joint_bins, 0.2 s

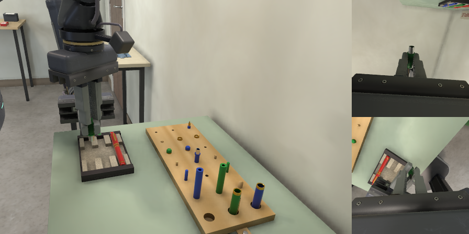R joints -23 20 -19 121 -20 43 70, 371 -195 160, 0 0 -100, -77 -64 0, 15. L joints -35 75 -17 106 118 85 -172, 370 -197 135, -1 -100 0, 100 -1 0, 10. Torso joints 542. Base. Camera 347 -657 374, 35 83 -43, 93 -36 6

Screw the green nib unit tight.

144 126 147 128 120 130 45 34 128 128 128 128 128 128 128 0 128 128 128 128
